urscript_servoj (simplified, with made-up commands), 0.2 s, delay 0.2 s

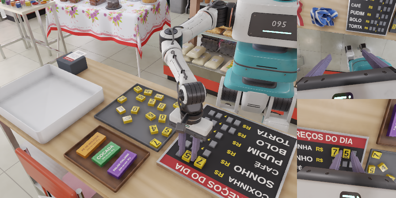R joints 87 27 -91 60 88 -86 49, 600 -218 885, 1 0 -100, -27 -96 0, 35. L joints 130 45 -82 122 -45 103 -95, 266 158 1159, 0 0 -100, 0 -100 0, 128. Torso joints 357. Base. Camera 1171 -112 1573, -73 -31 -61, -36 93 -5
right: servoj([1.5109, 0.4707, -1.5904, 1.0431, 1.5407, -1.4930, 0.8494])
right: rq_move(186)
left: servoj([2.2714, 0.7771, -1.4259, 2.1285, -0.7895, 1.8017, -1.6552])
left: rq_move(0)
set_torso([0.357])
set_base([0.000, 0.000, 0.0000])

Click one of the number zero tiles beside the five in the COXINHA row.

right: servoj([1.5107, 0.4667, -1.5902, 1.0365, 1.5439, -1.4984, 0.8455])
right: rq_move(172)
left: servoj([2.2703, 0.7778, -1.4264, 2.1296, -0.7903, 1.8008, -1.6551])
set_base([0.000, 0.000, 0.0002])
